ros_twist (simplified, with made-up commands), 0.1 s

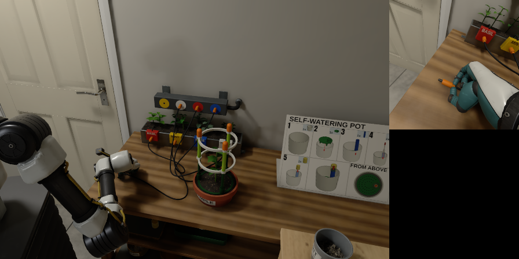R 398 -319 -4, 15 31 -94, 91 -42 0, 0, tips 18 35 106, 19 53 108, 6 44 69, -10 40 61, -21 39 55. Base. Camera -556 -493 823, 83 -13 -54, -15 -99 0

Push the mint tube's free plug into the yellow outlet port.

twist: {linear: {x: 0.002, y: 0.002, z: 0.005}, angular: {x: 0.00, y: 0.00, z: 0.00}}
gripper: {position: 0.000}
thumb: {thumb_x: 0.000, thumb_y: 0.000, thumb_z: 0.000}
index: {index_x: 0.000, index_y: 0.000, index_z: 0.000}
middle: {middle_x: 0.000, middle_y: 0.000, middle_z: 0.000}
ring: {ring_x: 0.001, ring_y: 0.009, ring_z: -0.012}
little: {little_x: 0.000, little_y: 0.000, little_z: 0.000}
cmd_vel: {linear: {x: 0.000, y: 0.000}, angular: {z: 0.00}}
